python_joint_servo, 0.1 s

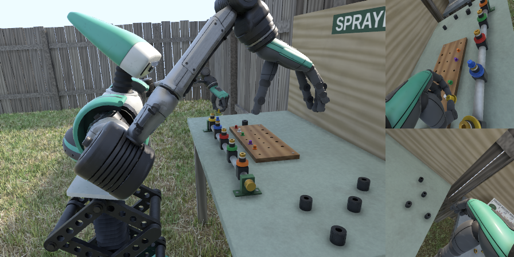R joints 133 80 -74 102 -89 99 -159, 452 -398 356, 1 0 -100, 100 0 1, 96, tips 15 -12 123, 21 106 124, 4 106 125, -13 107 122, -28 104 102. L joints 100 87 -79 89 118 -75 -51, 494 436 134, 1 0 -100, -62 78 -1, 2, tips 18 -34 106, 19 -57 109, 6 -45 63, -10 -41 57, -22 -42 51. Torso joints 180. Base. Camera 217 -890 485, 9 95 -31, 99 -11 -5
right.servo_j([2.322, 1.399, -1.300, 1.778, -1.557, 1.735, -2.767])
right.gripper.move(0.096)
right.move_thumb(0.015, -0.012, 0.123)
right.move_index(0.021, 0.106, 0.124)
right.move_middle(0.004, 0.106, 0.125)
right.move_ring(-0.013, 0.107, 0.122)
right.move_little(-0.028, 0.104, 0.102)
left.servo_j([1.747, 1.515, -1.377, 1.557, 2.062, -1.301, -0.890])
left.gripper.move(0.002)
left.move_thumb(0.018, -0.034, 0.106)
left.move_index(0.019, -0.057, 0.109)
left.move_middle(0.006, -0.045, 0.063)
left.move_ring(-0.010, -0.041, 0.057)
left.move_little(-0.022, -0.042, 0.051)
torso.move(0.180)
base.move(0.000, 0.000, 0.000)

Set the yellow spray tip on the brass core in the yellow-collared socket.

left.servo_j([1.746, 1.581, -1.353, 1.530, 2.089, -1.371, -0.957])
left.gripper.move(0.000)
left.move_thumb(0.018, -0.038, 0.104)
left.move_index(0.020, -0.049, 0.104)
left.move_ring(-0.010, -0.042, 0.057)
left.move_little(-0.021, -0.041, 0.052)
